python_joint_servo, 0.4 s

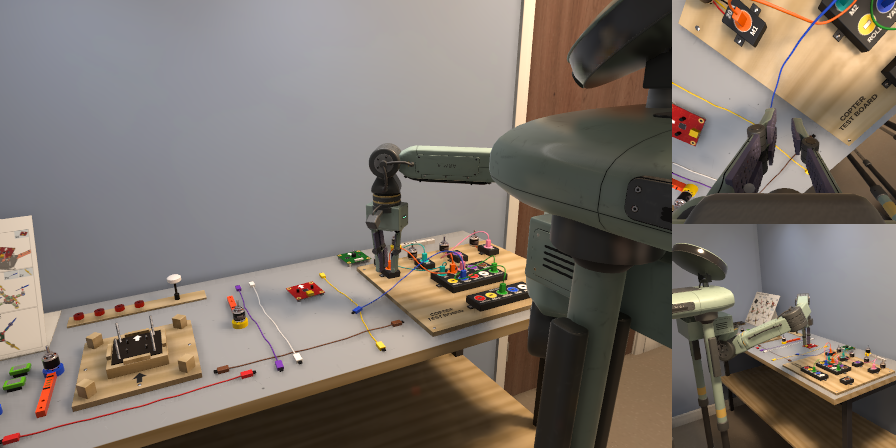R joints 50 111 -83 102 -68 93 -73, 709 30 106, 0 -1 -100, -81 -59 0, 19. Torso joints 591. Base. Camera -175 512 539, 88 -35 -31, -39 -92 -5
arm.servo_j([0.878, 1.940, -1.443, 1.774, -1.194, 1.621, -1.269])
arm.gripper.move(0.019)
torso.move(0.591)
base.move(0.000, 0.000, 0.000)

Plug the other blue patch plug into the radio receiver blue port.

arm.servo_j([0.752, 1.921, -1.550, 1.783, -1.227, 1.515, -0.902])
